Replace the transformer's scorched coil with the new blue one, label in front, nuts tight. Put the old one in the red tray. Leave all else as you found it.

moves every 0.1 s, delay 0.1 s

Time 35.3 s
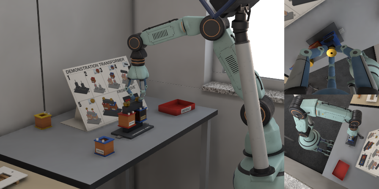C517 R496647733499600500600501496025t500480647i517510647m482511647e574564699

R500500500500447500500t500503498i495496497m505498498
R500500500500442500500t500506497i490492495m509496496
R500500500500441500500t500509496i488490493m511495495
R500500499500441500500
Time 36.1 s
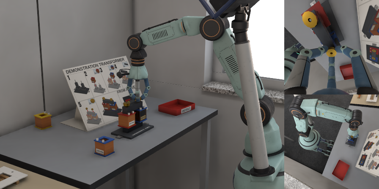C517 R496647733500600500492500600022t500481646i516510647m484510646e574564699

R500499500499441500500
R500499500499441500500
R500500500500441500500
R500499500500441500500
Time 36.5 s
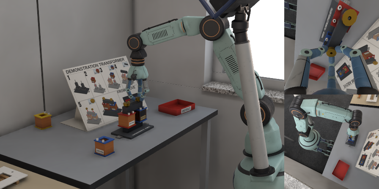C517 R496647733500600500417500555022t500481646i516510647m484509646e574564699

R500499500500441500500
R500500500500441500500
R500499500500441500500
R500499500500441500500
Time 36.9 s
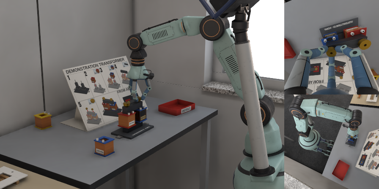C517 R496647732500600500405500470022t500481646i516510647m484509646e574564699

R500499500500440500500
R500499500500440500500
R500499501500441500500
R500499501500441500500
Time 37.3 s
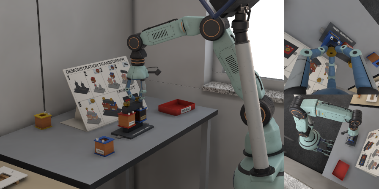C517 R496647732500600500464500407022t500481646i516510647m484510646e574564699

R500499500500441500500
R500499500500441501500
R500499500500442501500i490490494m509496496
R499499500500452500500
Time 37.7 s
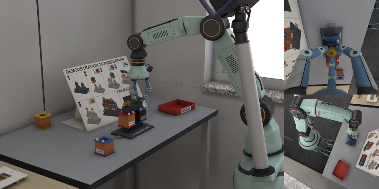C517 R496647732499600500549500413022t500481646i516510647m484510646e574564699

R499499500500464500500
R499499501500480500500
hold
hold
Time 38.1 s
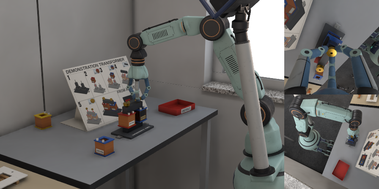C517 R496647733500600500582500443022t500481646i517510647m485510646e574564699

R500500500500503500500t500506498i491493496m506496497
R500500500500507500500t500502499i497498499m502499499
R499499500500517500500t500499500i501501500m499501500
R500500500500529500500t500497500i503502500m497501500
